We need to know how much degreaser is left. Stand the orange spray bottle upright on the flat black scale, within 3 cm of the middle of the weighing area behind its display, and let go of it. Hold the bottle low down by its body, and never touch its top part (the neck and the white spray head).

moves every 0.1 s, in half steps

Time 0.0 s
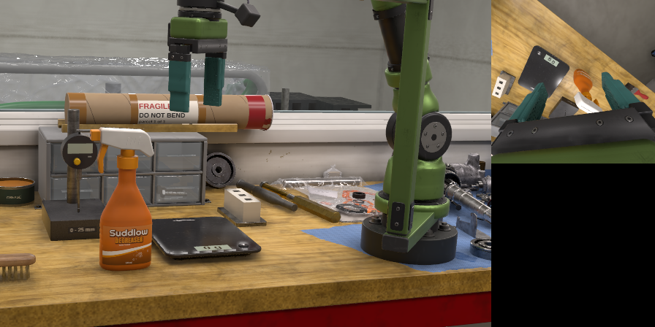C511 R482535548500600500457500410094e552475583

hold
R501502502501496502500
R503506503501492504500
R507510506503486508500
R508516510504478511500
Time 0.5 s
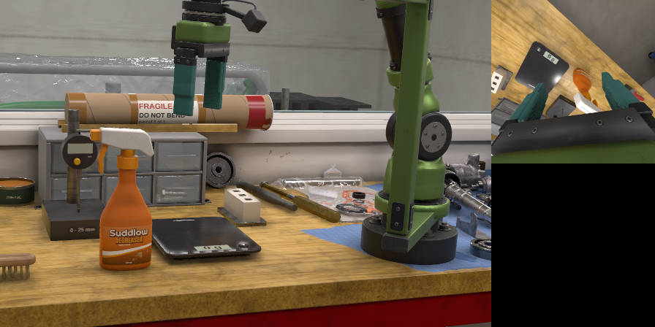C511 R483537549496600501464500407094e554474584

R509522512506472515500
R509524514504470518500
R510526516504470518500
R510528516503470520500
R510530516501470521500
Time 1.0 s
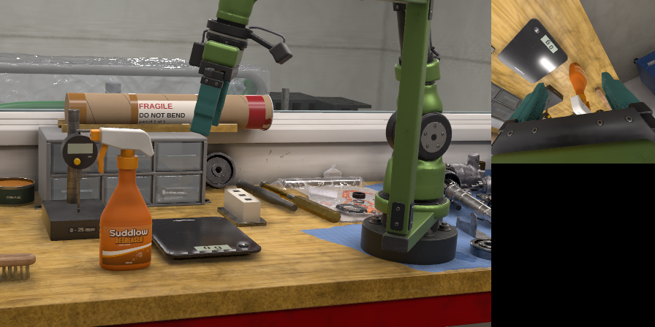C511 R486544553478597501492500400094e564471588

R508530516501470521500
R506532515500470523500
R506536515498472524500
R504538516497474527500
R501540515495474527500
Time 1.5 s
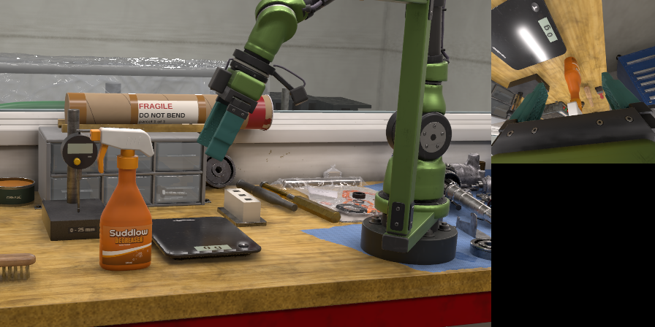C511 R487554558457590491520500402094e574469593

R496544512493476528500
R490548512492480531500
R483548513490484531500
R476548509488486532500
R465546504487492535500
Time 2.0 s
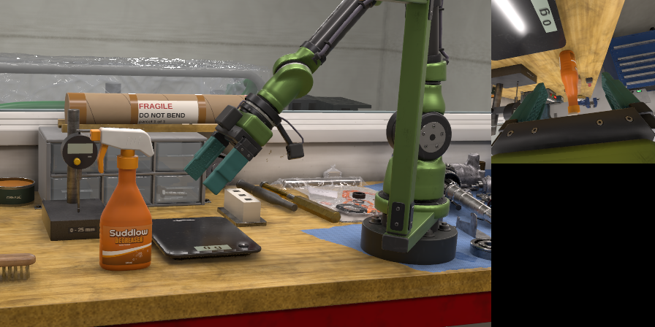C511 R483567560436573475535499406094e572469593

R458542503487498535500e417512484
R458532503490502529500e416518486
R462522501492504524500
R471514496494504519500
R480510499497504514500
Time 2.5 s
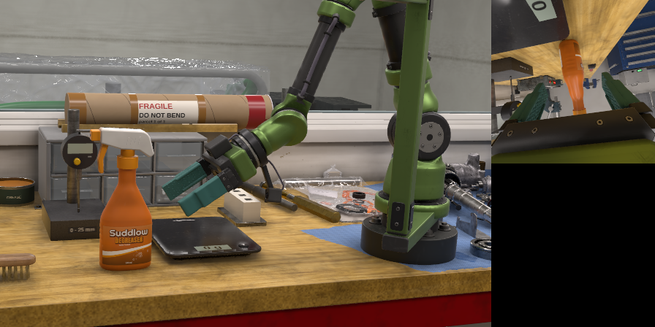C511 R473575561420554473533500405094e553474589

R489506500496502508500
hold
hold
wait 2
R485506495500500500482
R473516491
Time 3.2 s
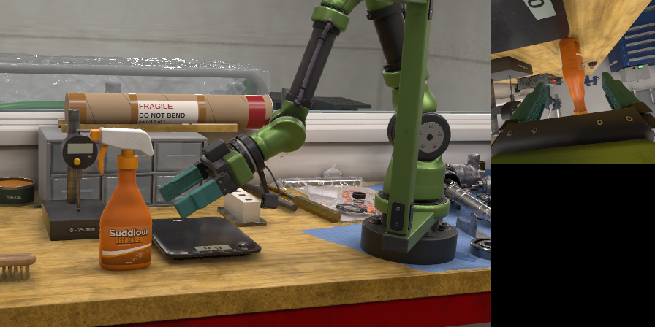C511 R471576560419552472532500405094e548476588

R460526485
R448532481
R444536480
R446534481
R456528484
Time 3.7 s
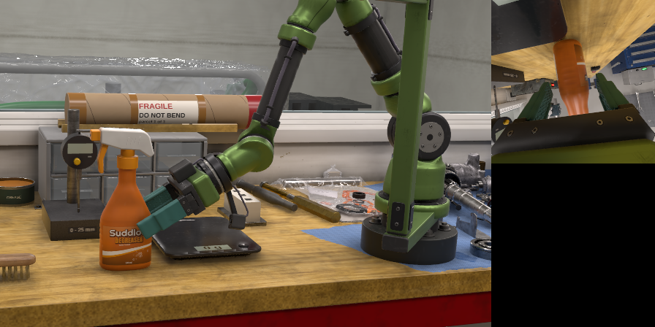C511 R458584556419552472532500405076e534484584

R465522487
R475516490
R483512494
R490506497
hold
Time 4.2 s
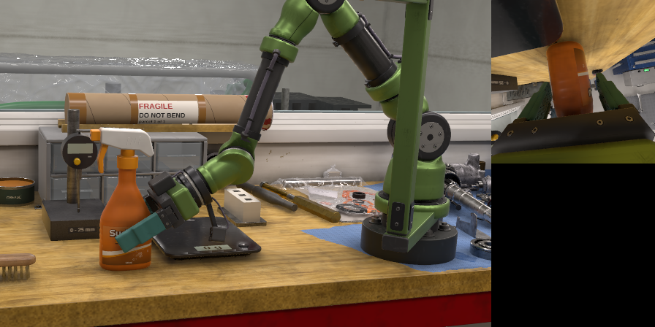C511 R451589553419552472532500405076e528489582

R500500500
R500500500500500500460
R500500500500500500460
R500500500500500500460
R500500500500500500460
R500500500500500500460
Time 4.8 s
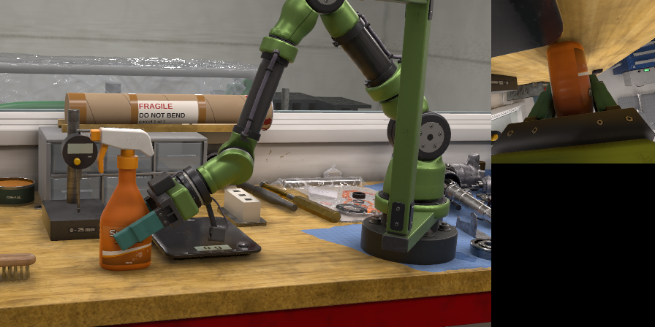C511 R451589553419552472532500405055e528489582

R500500500500500500490
R500500500500500500490
R500500500500500500490
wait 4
R500488500
R503474501
R505458502
R512454504
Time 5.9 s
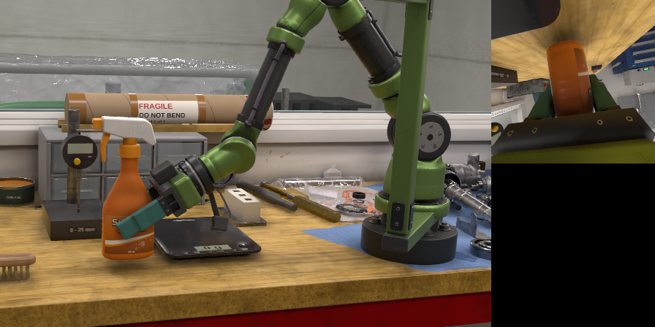C511 R452583554419552472532500405055e532485583

R515462505
R515474505
R510488503
hold
hold
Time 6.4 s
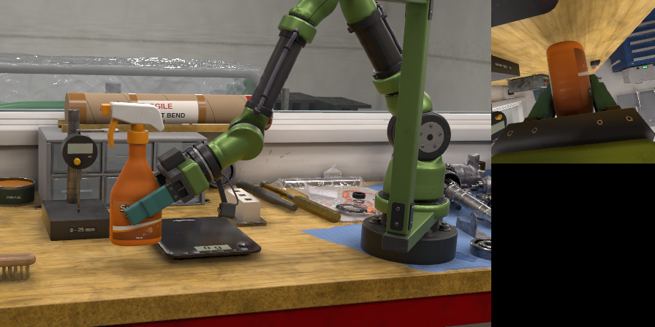C511 R455579555419552472532500405055e537481585

R509498512501496502500
R517496528501492502500
R526496548500488500500
R535498562500484500500
R544500573500480500500
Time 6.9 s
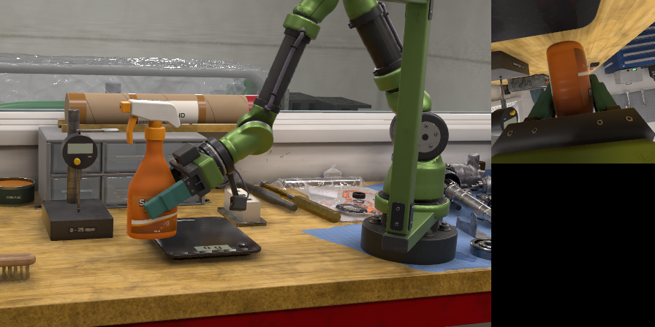C511 R462579566422551464542500409055e539480593

R549498582500478500500
R553498585500478500500
R552500583500480500500
R545504575499482498500e509500535
R538506563499484498500
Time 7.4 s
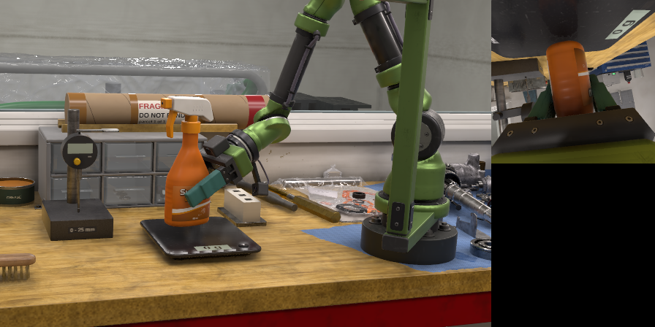C511 R475579587431552449559500419055e544478606

R527514543500488500500
R517522528500494500500
R507522514500496500500
R502516506
R500508500
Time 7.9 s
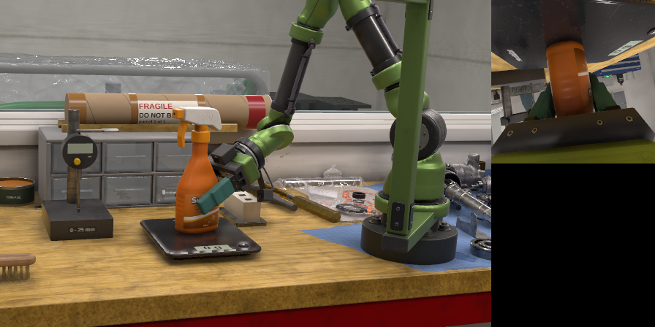C511 R478584593434552446563500423055e540481612

hold
hold
R498500501500500500517
hold
hold
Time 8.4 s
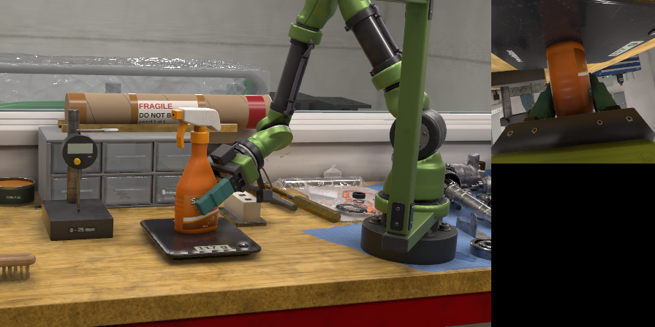C511 R478584593434552446563500423055e540481612

hold
hold
hold
R503500501500502500522
R511494507
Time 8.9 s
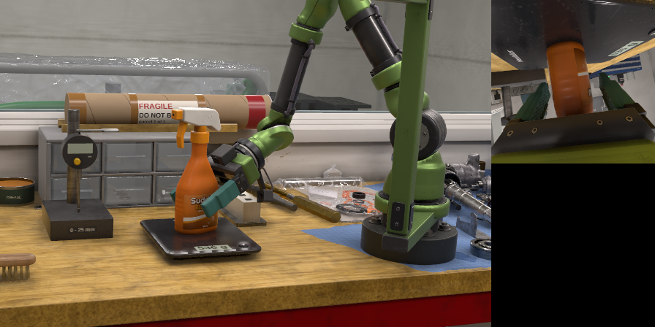C511 R479584593433552446563500422092e540481612

R518486515500500500500
R531476525501500497500
R540468532504500494500
R549460540507500491500
R555456546510500488500
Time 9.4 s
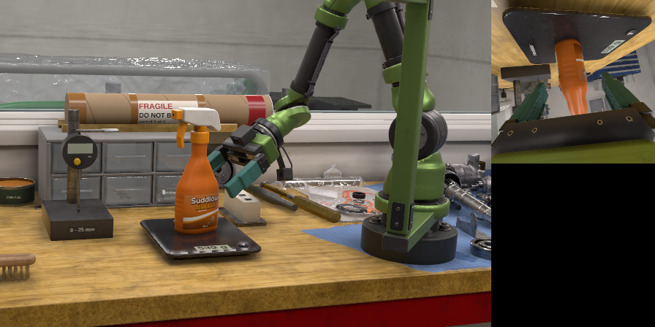C511 R489575601436557449563500422094e552475609

R552456543512498485500
R543462535512498485500
R531474525510500488500
R519482516507500491500
R510490509
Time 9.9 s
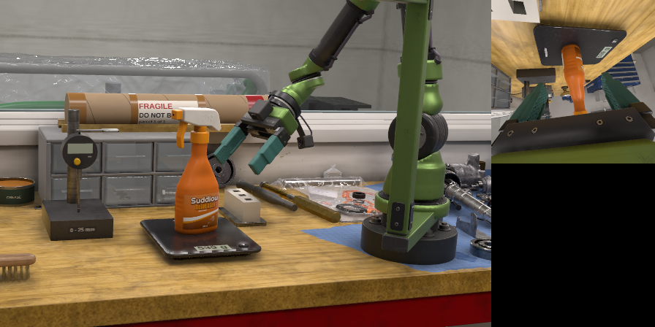C511 R498567609443568454563500422094e569470602

hold
hold
hold
hold
hold
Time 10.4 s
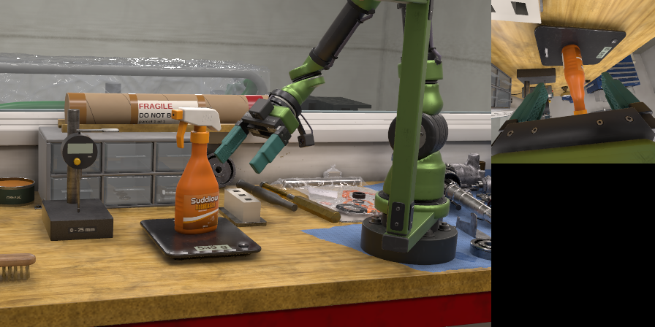C511 R498567609443568454563500422094e569470602

hold
hold
hold
hold
hold
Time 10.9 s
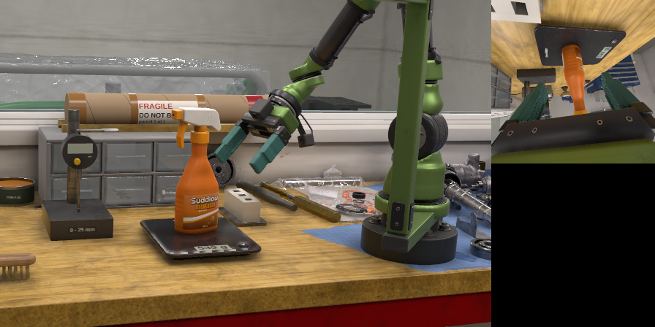C511 R498567609443568454563500422094e569470602

done
